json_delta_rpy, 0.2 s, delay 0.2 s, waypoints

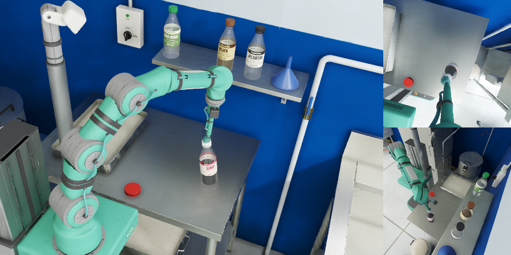R 320 513 209, -4 -1 -100, 91 42 -4, 40. Camera 664 -753 1365, -24 73 -64, 93 36 6

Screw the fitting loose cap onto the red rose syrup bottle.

{"arm": {"position": {"x": 1.7, "y": -0.6, "z": -11.7}, "rotation": {"roll": 0.1, "pitch": -2.1, "yaw": 0.0}}}
